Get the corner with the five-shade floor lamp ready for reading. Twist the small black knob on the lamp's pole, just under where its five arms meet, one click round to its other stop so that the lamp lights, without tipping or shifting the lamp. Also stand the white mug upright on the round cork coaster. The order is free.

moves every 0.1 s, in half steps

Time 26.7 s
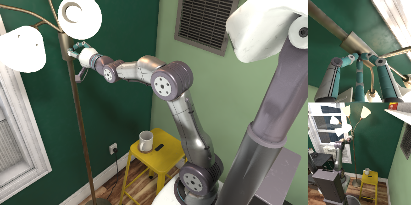C536 R426590446422500563487402485008t500490622i509505622m489506622e514575376

R504500502464500529500
R504500502481500518500
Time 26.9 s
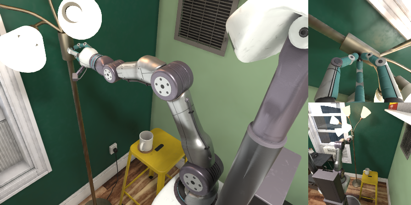C536 R426590446422500563496400496008t500490622i509505622m489506622e514575376

hold
R505500504498500501500
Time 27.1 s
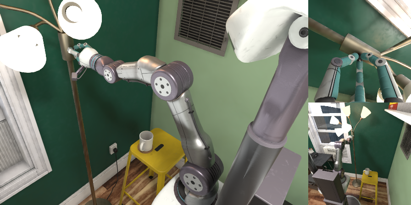C536 R426590446422500563498400497008t500490622i509505622m489506622e514575376

hold
hold
Rt500509495i488493492m512493493
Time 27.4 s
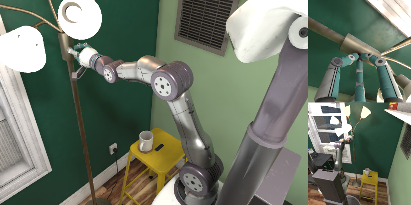C536 R426590446422500563498400497009t500490622i509505623m489506622e514575376

Rt500501500i499500500m501500500
Rt500498500i502501500m498501500
Rt500496500i503502500m496502500
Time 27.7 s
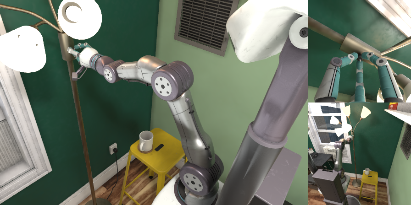C536 R426590446422500563498400497012t500488623i511506623m488507622e514575376

Rt500489500i510506500m490506500
Rt500482500i516509499m486508501
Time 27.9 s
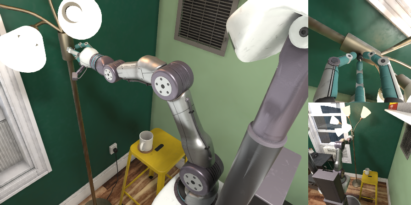C536 R426590447422500563498400497022t500483623i515509623m484509622e514575376

Rt500486501m490506501
Ri508505500
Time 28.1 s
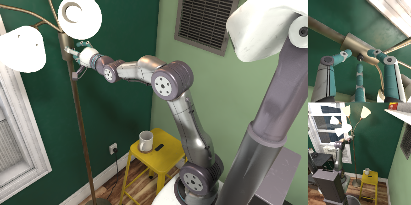C536 R426590447422500563498400497042t500472623i524514622m477513623e514575376

Rt500498500i502501500
Ri499500501
R508498497
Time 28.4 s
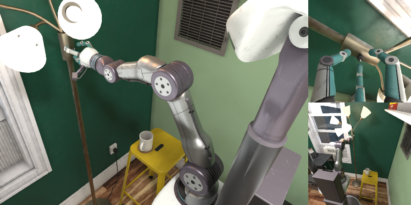C536 R426590447422500563497400497044t500471623i525515623m476514623e514575376

R513498491
R527500482
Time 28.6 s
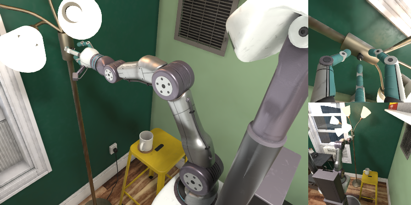C536 R427590446422500563497400497043t500471623i525514623m476514623e515574376

R539502472
R551504461
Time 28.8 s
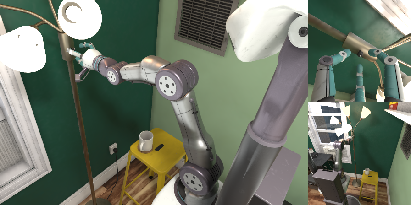C536 R430590443422500563497400497043t500471623i525514623m476514623e518572373

R559506456
R563510454
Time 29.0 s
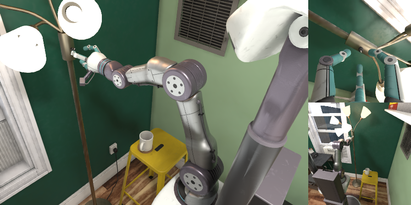C536 R436591438422500563498400497043t500471623i525514623m476514623e522570370

R561512455
R551512461
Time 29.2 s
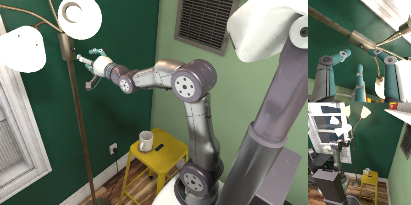C536 R442592434422500563498400497043t500471623i525514623m476514623e527568366

R539510472
R525506483
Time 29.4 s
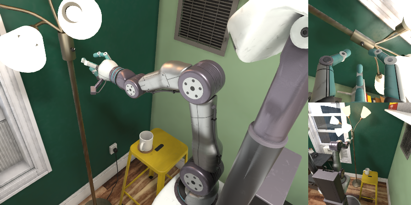C536 R446593430422500563498400497043t500471623i525514623m476514623e530567363

R514502493
R506502498
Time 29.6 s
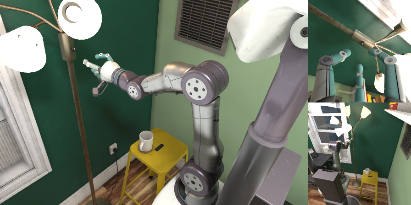C536 R447593429422500563498400497043t500471623i525514623m476514623e532566362

hold
hold
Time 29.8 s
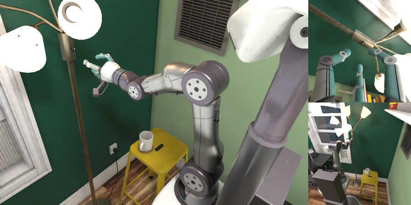C536 R448594429422500563498400497043t500471623i525514623m476514623e532566362

hold
hold
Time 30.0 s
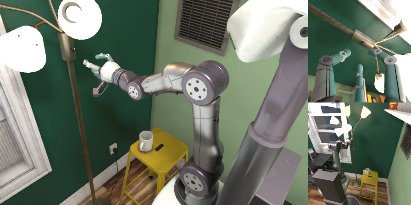C536 R448594429422500563498400497043t500471623i525514623m476514623e532566362

hold
hold
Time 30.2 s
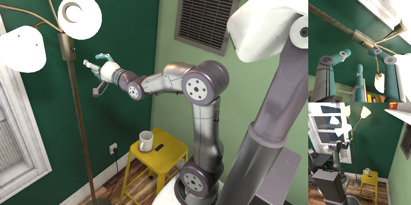C536 R448594429422500563498400497043t500471623i525514623m476514623e532566362

hold
hold
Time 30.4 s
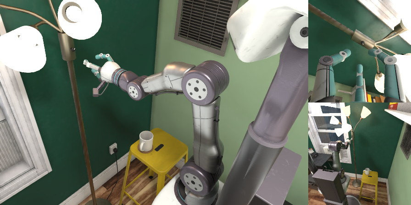C536 R448594429422500563498400497043t500471623i525514623m476514623e532566362

done
